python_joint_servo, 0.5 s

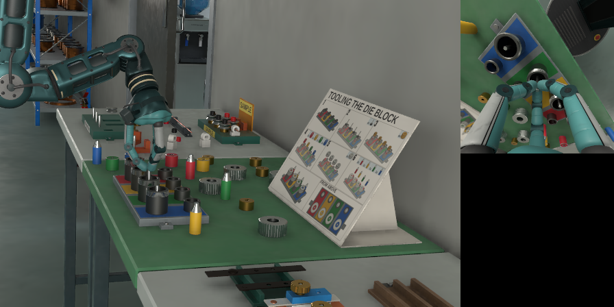R joints -8 -13 125 -41 -96 -112, 327 -44 897, 5 -3 -100, -35 94 -5, 2, tips 0 -9 152, 8 5 152, -8 5 152. Torso joints 766. Base. Camera -3 -1562 1296, 31 92 -23, 95 -31 6
arm.servo_j([-0.140, -0.231, 2.176, -0.724, -1.678, -1.954])
arm.gripper.move(0.002)
arm.move_thumb(0.000, -0.009, 0.152)
arm.move_index(0.008, 0.005, 0.152)
arm.move_middle(-0.008, 0.005, 0.152)
torso.move(0.766)
base.move(0.000, 0.000, 0.000)

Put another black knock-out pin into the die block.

arm.servo_j([-0.140, -0.241, 2.132, -0.721, -1.637, -1.917])
arm.move_thumb(0.000, 0.005, 0.143)
arm.move_index(-0.010, -0.006, 0.139)
arm.move_middle(0.010, -0.006, 0.140)
